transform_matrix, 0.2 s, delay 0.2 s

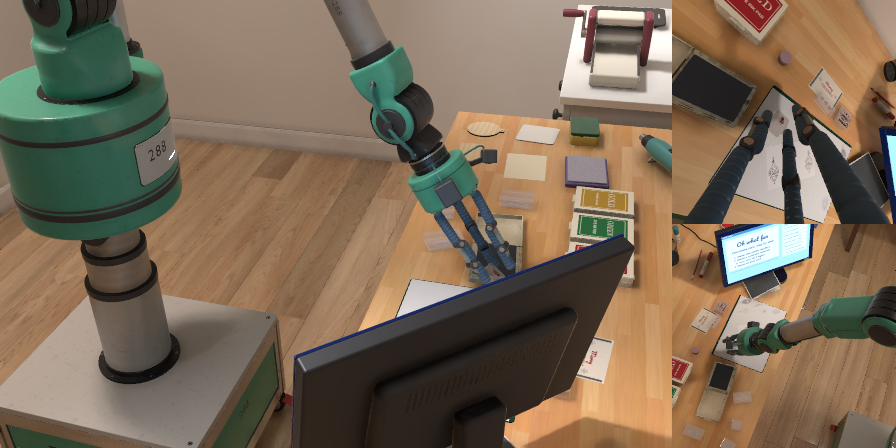R 849 -133 79, 55 -9 -83, 82 -13 56, 37. Camera 957 -1205 826, -29 80 -53, 95 31 -4
matrix: 0.163 0.817 0.553 0.849 0.987 -0.135 -0.091 -0.133 0.000 0.560 -0.829 0.079; gripper: 0.037

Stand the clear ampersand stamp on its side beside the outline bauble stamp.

matrix: 0.139 0.950 0.279 0.814 0.990 -0.134 -0.038 -0.108 0.001 0.282 -0.960 0.073; gripper: 0.034
